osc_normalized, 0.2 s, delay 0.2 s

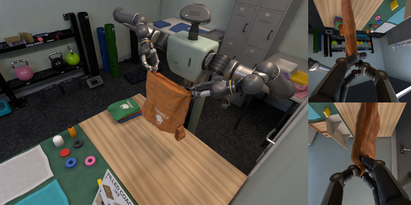R 447 25 1333, 36 72 -59, -93 29 -22, 0, tips 0 -3 143, 23 -5 143, 0 12 150, -23 -6 143. L 452 302 1336, 32 -82 -48, 95 27 18, 0, tips 0 1 143, 23 8 143, 0 -15 151, -23 8 143. Base. Camera 1040 601 1824, -55 -51 -66, -70 71 3

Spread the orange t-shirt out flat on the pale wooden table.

[-0.048, 0.028, -0.041, 0.010, -0.003, -0.001, 1.00, 0.000, 0.000, 0.000, 0.000, 0.000, 0.000, 0.000, 0.000, 0.000, 0.000, 0.000, 0.000, -0.049, 0.028, -0.041, 0.050, -0.018, 0.028, 1.00, 0.000, 0.000, 0.000, 0.000, 0.000, 0.000, 0.000, 0.000, 0.000, 0.000, 0.000, 0.000, 0.000, 0.000, 0.000]
